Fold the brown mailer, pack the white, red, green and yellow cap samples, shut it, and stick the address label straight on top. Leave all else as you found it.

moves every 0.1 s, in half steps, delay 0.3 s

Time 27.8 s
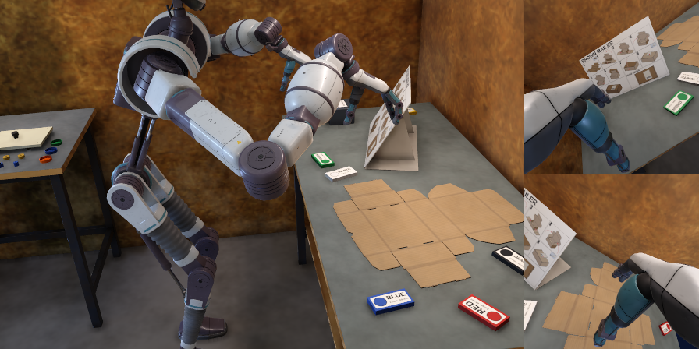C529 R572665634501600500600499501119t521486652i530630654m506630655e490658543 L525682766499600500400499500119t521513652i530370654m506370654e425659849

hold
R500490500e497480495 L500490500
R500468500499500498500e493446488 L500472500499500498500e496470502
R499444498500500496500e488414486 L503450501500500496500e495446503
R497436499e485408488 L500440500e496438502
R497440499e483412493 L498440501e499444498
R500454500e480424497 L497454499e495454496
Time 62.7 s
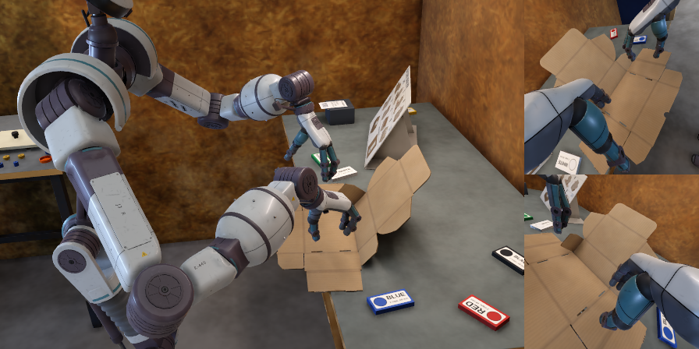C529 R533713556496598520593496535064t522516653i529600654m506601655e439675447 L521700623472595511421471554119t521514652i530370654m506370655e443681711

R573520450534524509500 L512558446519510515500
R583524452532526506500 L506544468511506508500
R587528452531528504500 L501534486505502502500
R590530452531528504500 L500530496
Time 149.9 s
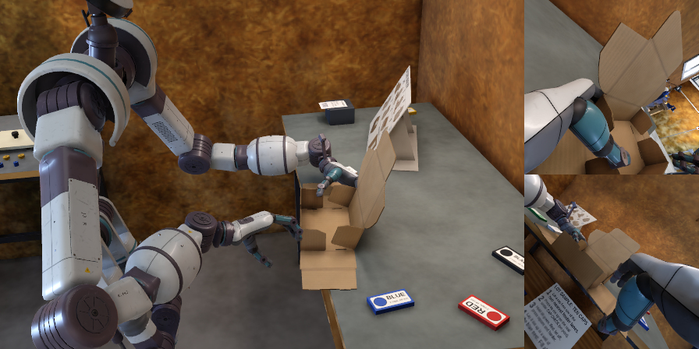C529 R497722554556582509573446543089t521503653i530613655m506613655e406671431 L546726617467521408406479528119t526508652i530367652m505370654e425710683

R507502560475468500500 Li500503501
R513502554476468497500
R513504554477468499500
R512504553477470499500
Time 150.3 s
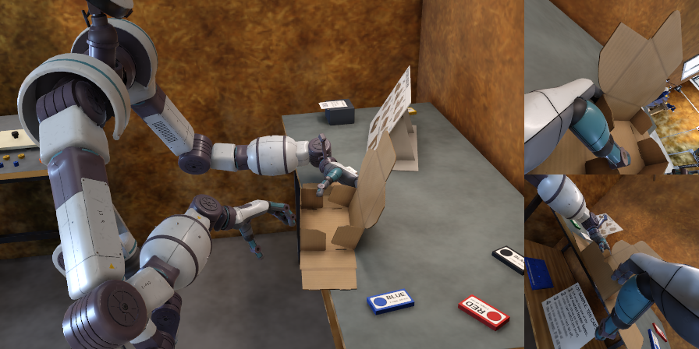C529 R493722568550586506564458565108t521493653i530622655m506622655e418673436 L546726617467521408406479528119t526509652i530369653m505370654e425710683

R513502554477470499500
R513504554476468497500e584484539
R515504553476468497500e588478542
R513502554476470497500e588476546 Lt491498499
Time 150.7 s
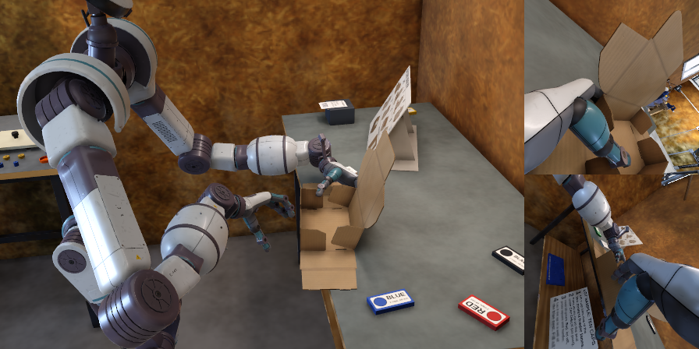C529 R495722578552586502547470583108t521493653i530622655m506622655e433673442 L545726617467521408406479528119t526509652i530371654m505370654e425710683

R511504555477470499500 Li500499500
R513504554477468499500
R512504553477470499500
R512502548478472498500
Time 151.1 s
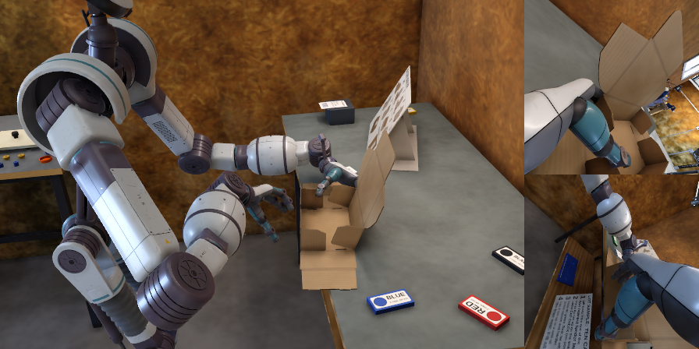C529 R498723589554584499527484595108t521493653i530622655m506622655e450670451 L545726617467521408406479528119t526509652i530371654m505370654e425710683

R510502545481476499500
R517502532486482499500
R525502518491488500500
R531500506 L498500501
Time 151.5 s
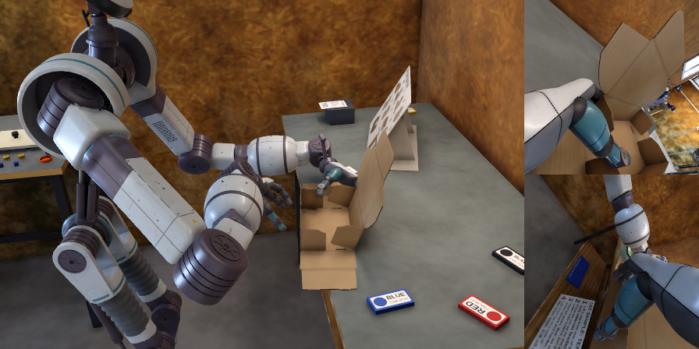C529 R500724599556583497506500600108t521493653i530622655m506622655e465665462 L546726617467521408406479528118t526508652i530371654m505370654e425710683

R532500501 L497490499
R521500500 L498484501
L498482501t495500500
R504500500 L495484507498496501500
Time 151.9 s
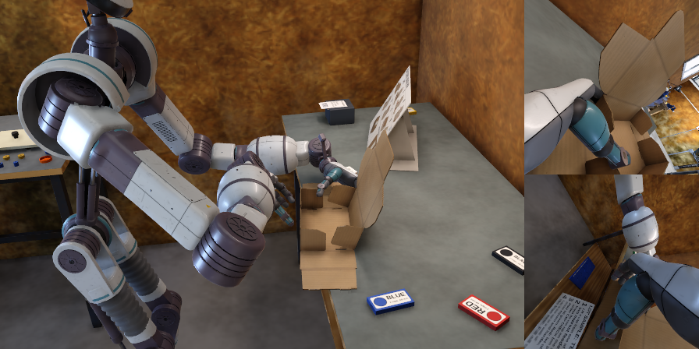C529 R505724604557582496497507600108t521493653i530622655m506622655e473661467 L546726617467521408406479528117t525508652i530371654m505370654e425710683

R508500498500498500500 L492486511501492506500t501500500
R510500497 L491490516502490508500t502502500
R510500497500498500500e508484498 L491490516502490508500t503505500i500498499
R508502498500498500500e508486498 L491496514t503506500
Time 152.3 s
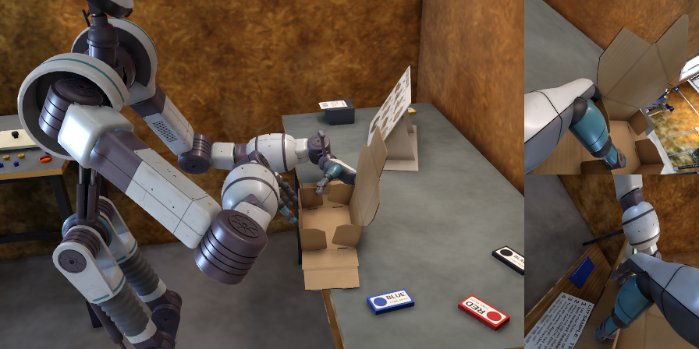C529 R508724604557582496497507600108t521493653i530622655m506622655e473660468 L545723617468521407406480528117t517508651i530371654m505370654e424710684

R508502498500498500500e506490499 L493500508500496500500
R506502499e502498499 L495502503499500494500i501497499
L496504500497500490500
R502500499500500500500
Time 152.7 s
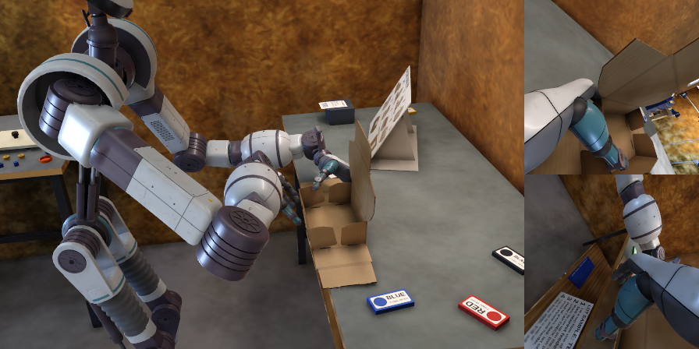C529 R510724603557582497495507600108t521493653i530622655m506622655e475657467 L544721620473521406406474522119t520512651i530372654m505370654e420710688

Li500497499
Li500497499
Rm499500500 L499502498
Rm499500500 Li500499500m501502501
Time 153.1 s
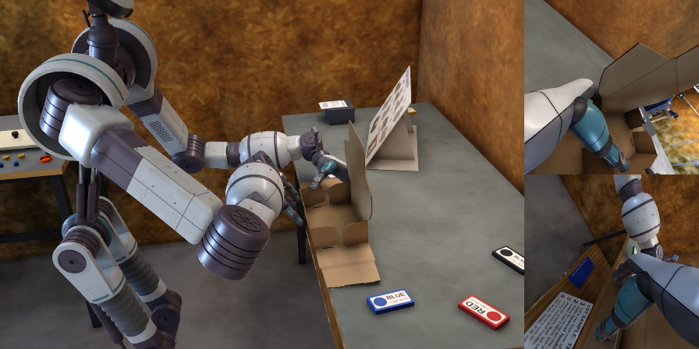C529 R510724603557582498494507600108t521493653i530622655m506622655e475656467 L543721621474521406405479522119t521514651i530371654m505369654e418711687

Rm499500499 Li500502501
hold
hold
Rm499500500 Li499501500m500502500
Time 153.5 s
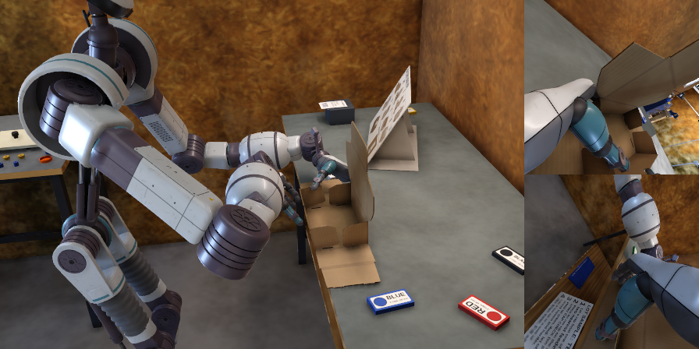C529 R510724603557582498494507600108t521493653i530622655m506622655e475656467 L543721621474520406405479522119t521514651i530368653m505368654e418711687

hold
hold
Li500496499
hold
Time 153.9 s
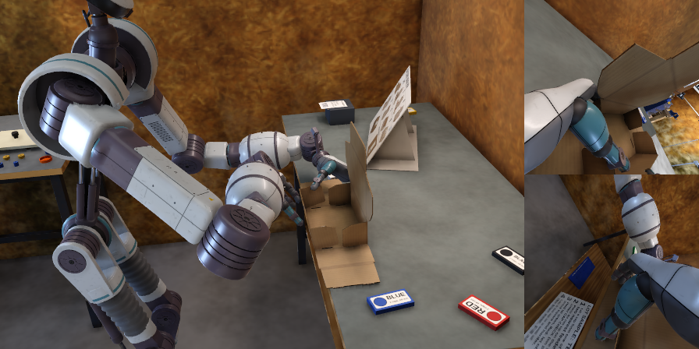C529 R510724603557582498494507600108t521493653i530622655m506622654e475656467 L543721620474520406405479522119t521514651i530372654m506370655e418711687

Rm499500501 Li501495498
Li501496499
Li500497499
Li500497499
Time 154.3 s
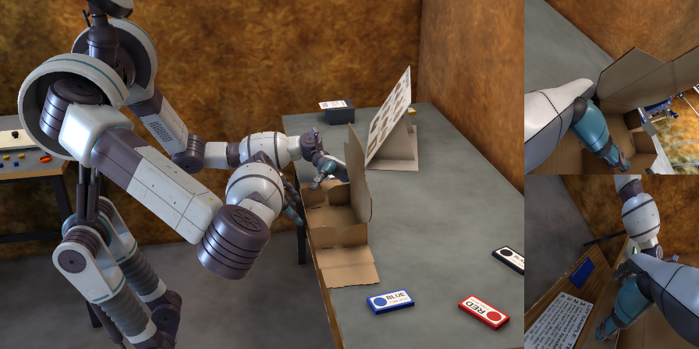C529 R510724603557582498494507600108t521493653i530622655m506622654e475656467 L543721621474520406405479522119t521514651i529372654m506370655e418711687

Li500501500m500501500
hold
hold
hold
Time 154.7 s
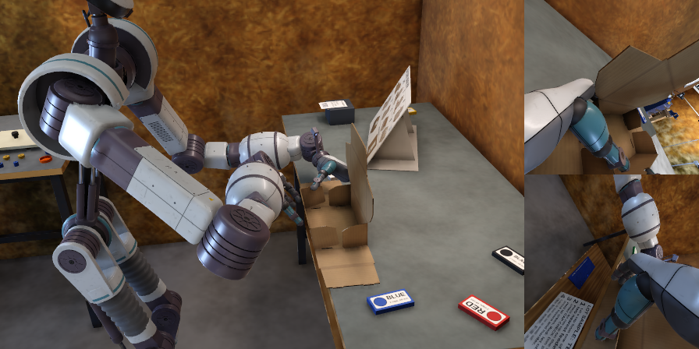C529 R510724603557582498494507600108t521493653i530622655m505623655e475656467 L543721620474520406405479522119t521514651i530369653m506370654e418711687

L500500500500502500500
hold
Lm500502500
Rm500499500
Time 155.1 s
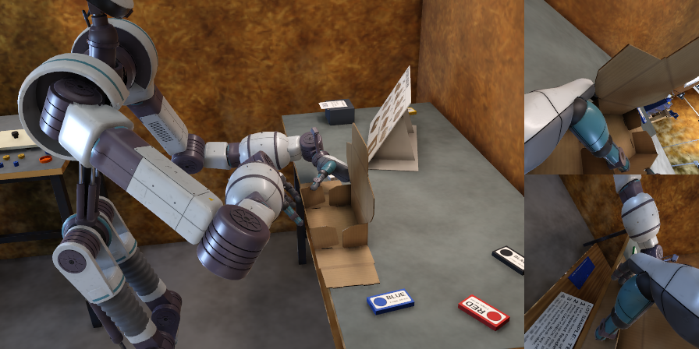C529 R510724603557582498494507600109t521493653i530622655m505623655e475656467 L543721621474520406405479522119t521514651i530371653m506369654e418711687

hold
hold
Lm500503500
Lm500503501
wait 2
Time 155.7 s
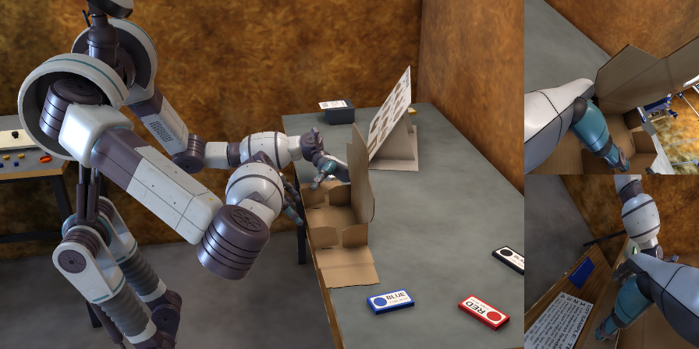C529 R510724603557582498494507600108t521493653i530622655m506622655e475656467 L543721621473520406405479522119t521514651i530370653m506370654e419711687

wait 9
Rm500500499
hold
hold
hold
hold
Rm499500501 Lm499502500
hold
hold
Lm500502500
hold
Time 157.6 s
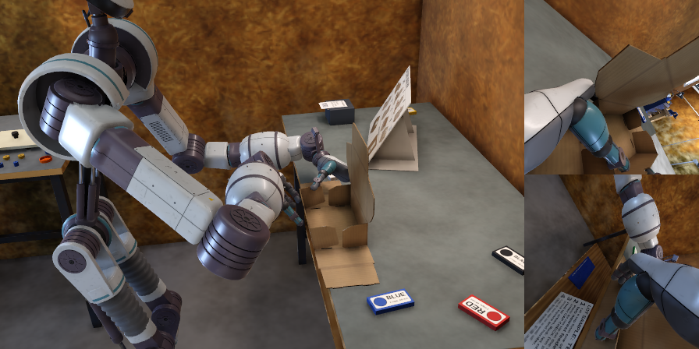C529 R510724603557582498494507600108t521493653i530622655m506622654e475656467 L543721621473520406405479522119t521514651i530370653m505370655e419711687

hold
hold
hold
hold
Lm501502500
hold
Lm501502501
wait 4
Rm499499500
hold
hold
Lm500503500
hold
hold
hold
Lm499502500
hold
hold
hold
Rm500499501
hold
hold
Rm500499500
Lm501503501
hold
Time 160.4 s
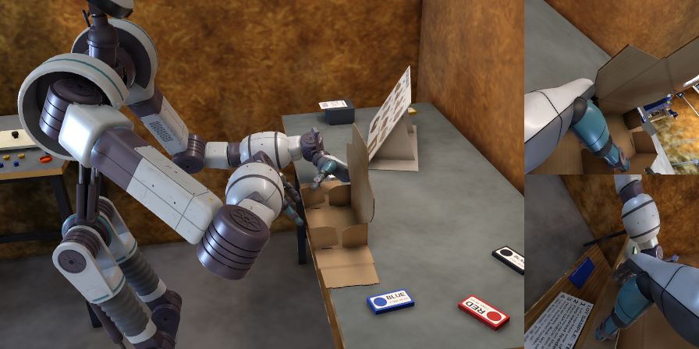C529 R510724603557582498494507600108t521493653i530622655m506622655e475656467 L543721621473520406405479522119t521514651i530370653m505370654e419711687

hold
Rm499500499
hold
hold
Rm499501500 Lm500502500
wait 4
Lm499502500
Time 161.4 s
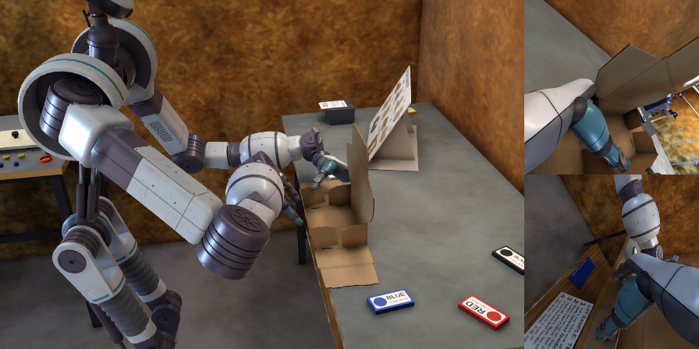C529 R510724603557582498494507600109t521493653i530622655m506623654e475656467 L543721621473520406405479522119t521514651i530370653m506370654e419711687

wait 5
Rm499499501
hold
Lm501501500
hold
Rm499499500 Lm501501501
Lm500502501
hold
hold
hold
hold
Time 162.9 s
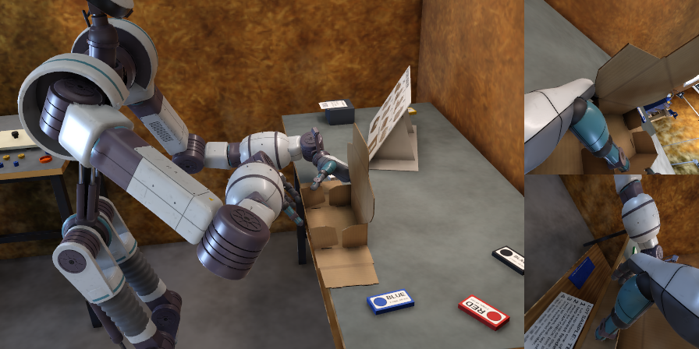C529 R510724603557582498494507600108t521493653i530622655m505622655e475656467 L543721621473520406405479522119t521514651i530370653m506369655e419711687

Rm500500499
Lm500503500
hold
hold
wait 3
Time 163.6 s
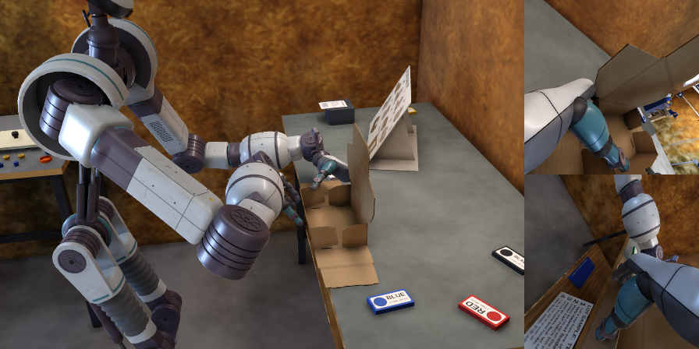C529 R510724603557582498494507600108t521493653i530622655m506622654e475656467 L543721621473520406405479522119t521514651i530370653m506370654e419711687

hold
Rm499499501
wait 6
Rm499500500 Lm499502500
R503500501
R506500503 Lm499502501
R508500507
R511500508
R508500507500502500500 L499502498500502500500
R499500507500508500500 L498502492500508500500m500503500
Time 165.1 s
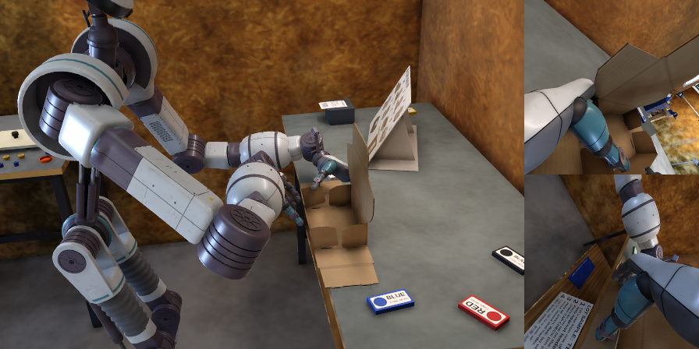C529 R511724603557582498494507600108t521493653i530622655m506622655e475656467 L543721621473520406405479522119t521514651i530370653m505369654e419711687

R489502506500514500500 L495500487500514500500
R485502506500518500500 L494498485500516500500m500503500
R488500504500516500500 L497500490501514502500
L499500494
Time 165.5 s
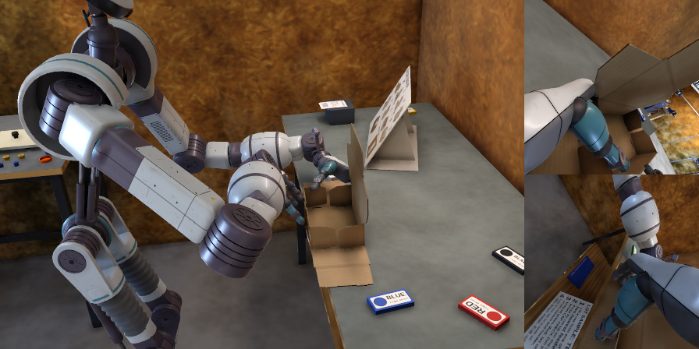C529 R511724605557582496497507600108t521493653i530622655m506622655e476657469 L543721620471521407405480525119t521514651i530370653m505370655e420711687

hold
Lm501503501
hold
hold
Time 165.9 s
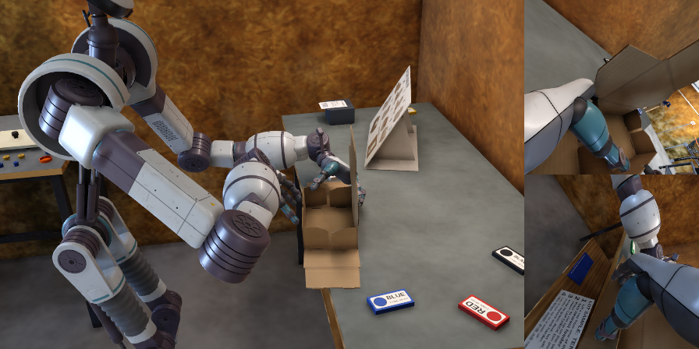C529 R509724605556582491505507600108t521493653i530622655m506622655e475662471 L542721618464521409408479532119t521514651i530370653m505369654e424710686

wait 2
Lm500503500
Rm500499500
hold
Lm499503500
Rm499499500
hold
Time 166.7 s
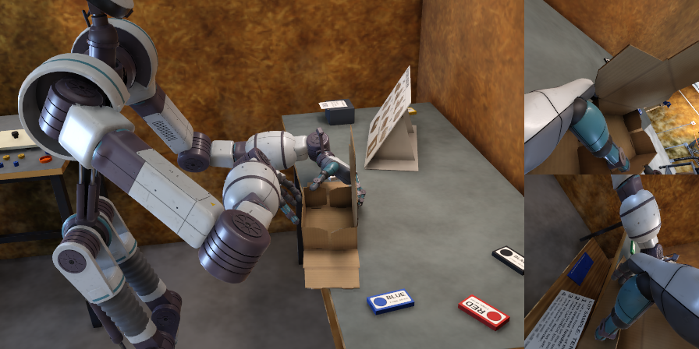C529 R509724605556582491505507600108t521493653i530622655m506623655e475662471 L542721618464521409408479532119t521514651i530370653m506370654e424710686

Rm499499500
Rm499499500
Rm499499500
Rm499500500 Lm500502501
hold
Rm499500500
hold
Lm501503500
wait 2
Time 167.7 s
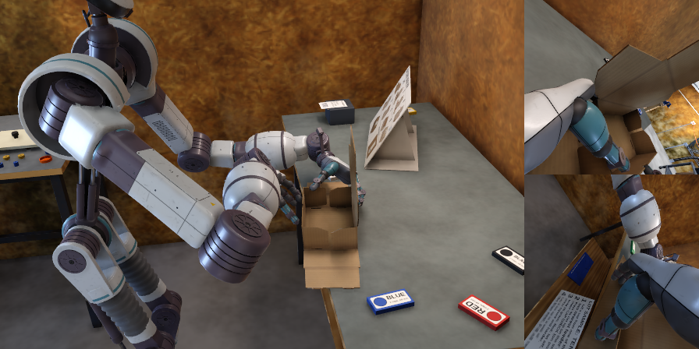C529 R509724605556582491505507600108t521493653i530622655m506622654e475662471 L542721618464521409408479532119t521514651i530370653m506370655e424710686

hold
hold
hold
hold
hold
hold
Lm500502501
hold
hold
Rm499499500 Lm499502500
hold
hold
hold
Lm500503500
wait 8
Rm500499500 Lm501502501
hold
hold
hold
hold
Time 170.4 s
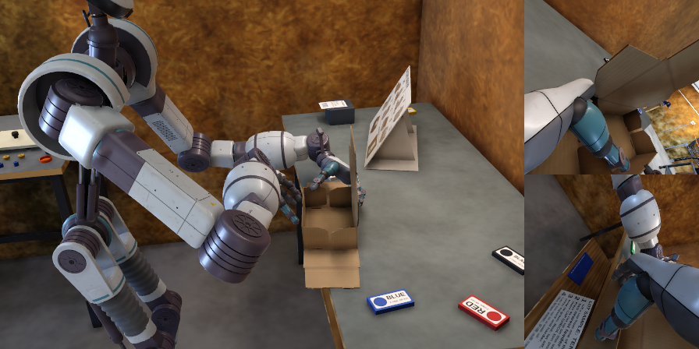C529 R509724605556582491505507600108t521493653i530622655m506622654e475662471 L542721618464521409408479532119t521514651i530370653m506370654e424710686

Lm500503500
hold
Rm499500500
Lm499502500
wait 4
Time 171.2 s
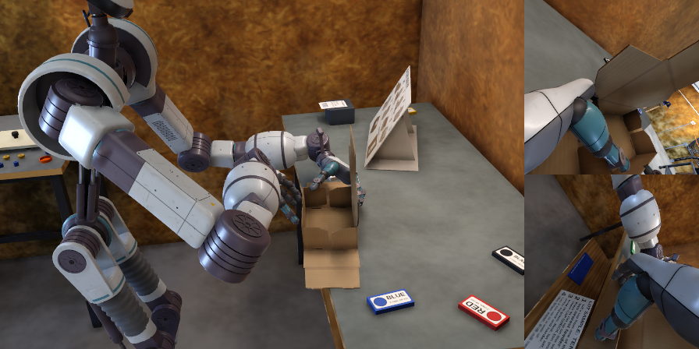C529 R509724605556582491505507600108t521493653i530622655m506622654e475662471 L542721618464521409408479532119t521514651i530370653m506370654e424710686

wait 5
Rm499500501
hold
Lm501503500
Lm501503501
R503500501 L499502503
R507500501m499499500 L499504507
L500508509
L501512506
L501514502m499503500
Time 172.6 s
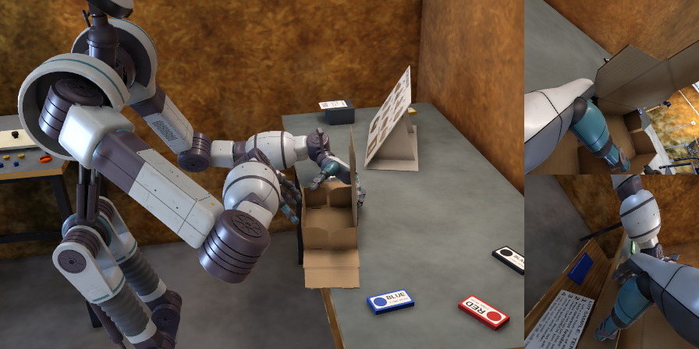C529 R509724605556582491505507600109t521493653i530622655m506623655e475662471 L542721618464521409408479532119t521514651i530370653m506369655e424710686

Rm499499500 L502514499
Rm499498499 L502516499m498503500
L502518499
L499516498t495499500
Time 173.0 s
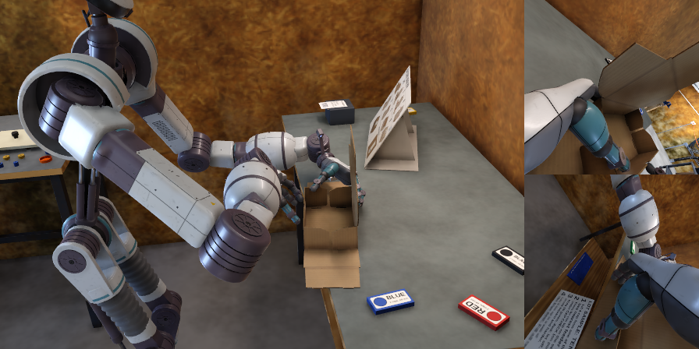C529 R510724605556582491505507600109t521493653i530622655m506623655e475662471 L542723619464520409408479532119t523514651i530370653m507370655e424710686

Rm501501500 Lt492498500m499502500
L497508499t489497500m499501500
Lt487497500
Lt486497500
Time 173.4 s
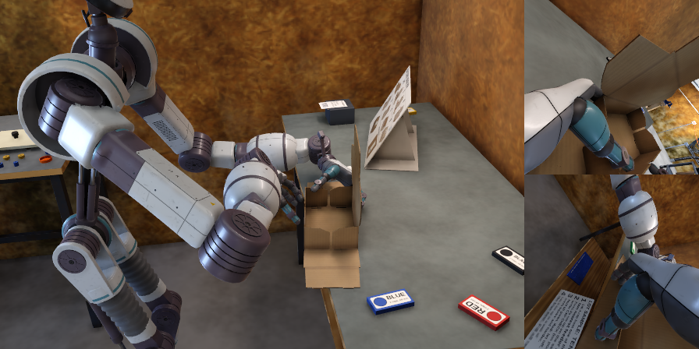C529 R510724605556582491505507600108t521493653i530622655m505621654e475662471 L543725619463521409408478532119t529516651i530370653m506371654e425709685

Lt485496499m499502501
Lt485494499
R503498501 Lt486492500
R503496501 Lt486492500
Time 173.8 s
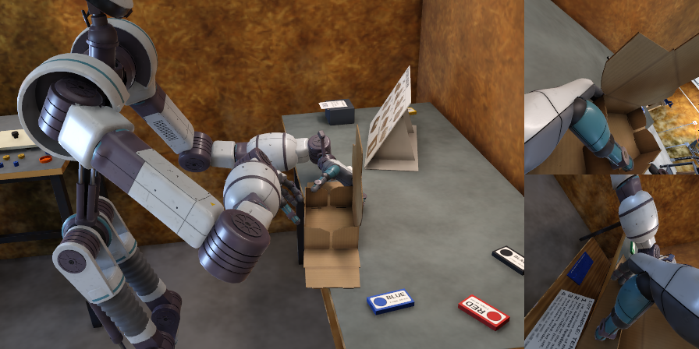C529 R510724605556582491505507600108t521493653i530622655m506622654e475662471 L543725619463521409408477532119t528515651i530370653m506370654e425709686

hold
Lm500503500
Lt486494500
Lt490494500
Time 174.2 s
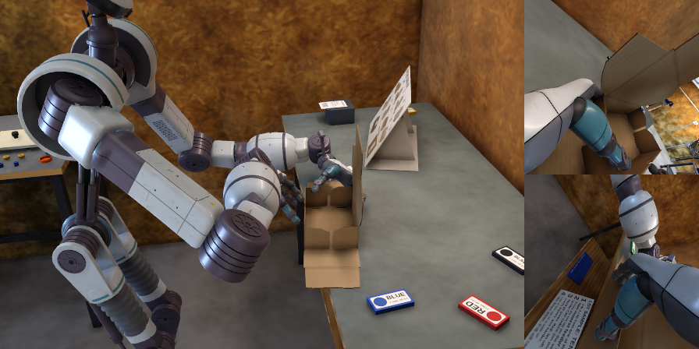C529 R510724605556582491505507600108t521493653i530622655m506622654e475662471 L543725619463521409408477532119t524513651i530370653m505369655e425709686

hold
Lt495494501m500504501
Lt496494501m500504501
Lt495494501
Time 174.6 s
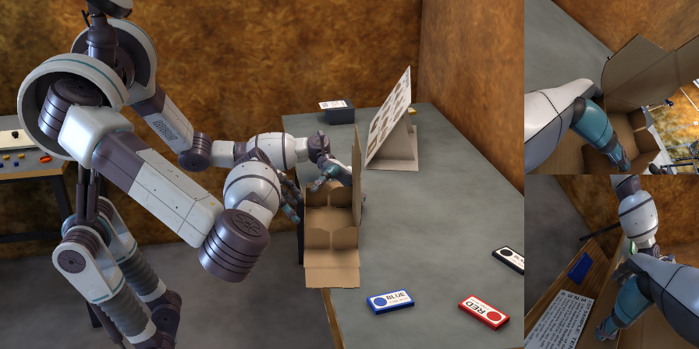C529 R510724605556582491505507600108t521493653i530622655m506622654e475662471 L543725619464521409408477532119t523514651i530370653m505369654e425709686

Lt500495501m500504501
Lt493494501
hold
hold
